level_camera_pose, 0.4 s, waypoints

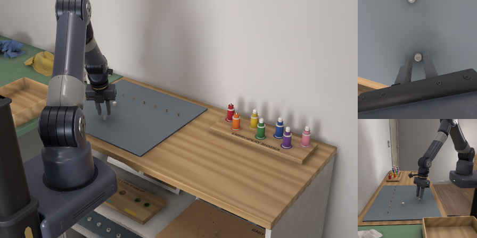R -319 965 1714, 1 98 18, 100 0 -4, 26. Base. Camera 1009, -1 51 86, 100 3 0
R420741678501598518600500496026 B500500500

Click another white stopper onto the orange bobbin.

R420746678
